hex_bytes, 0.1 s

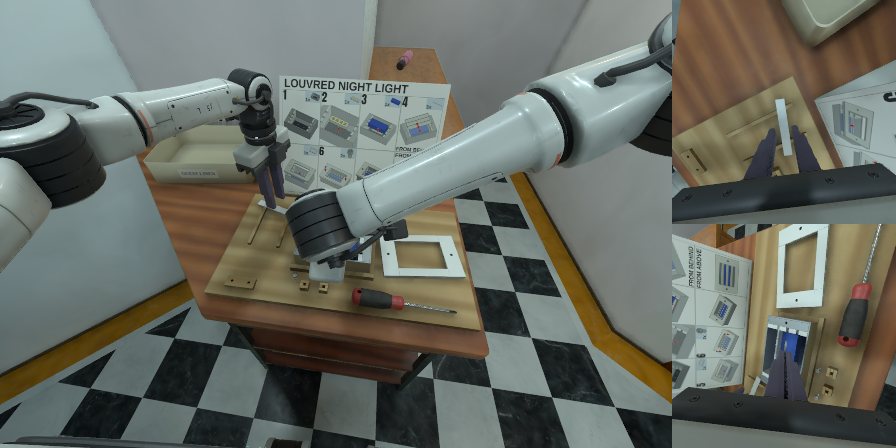R 5 409 321, 8 82 57, -12 57 -81, 2. L -152 441 482, 0 100 0, 44 0 90, 29. Base. Head 4 48. Camera 1300, 0 74 67, 100 0 0

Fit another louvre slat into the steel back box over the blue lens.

846800824800800800FFF80280082D800800800C65800800800800800
